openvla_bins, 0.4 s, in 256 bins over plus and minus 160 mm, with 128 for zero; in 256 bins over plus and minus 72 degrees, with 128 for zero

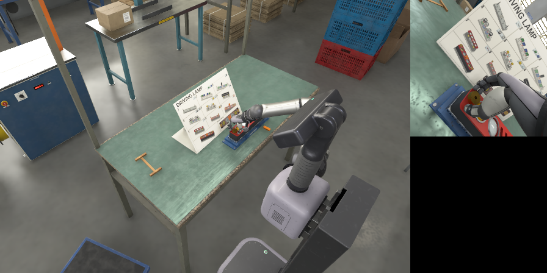R 158 -32 1421, -1 68 73, -78 -46 42, 34, tips 13 16 105, 20 62 105, 5 63 105, -9 34 55. Base. Camera 1915, 1 -68 -74

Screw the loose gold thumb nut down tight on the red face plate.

127 128 128 128 99 95 107 128 128 128 128 128 128 128 128 128 128 128 128 128 128 128
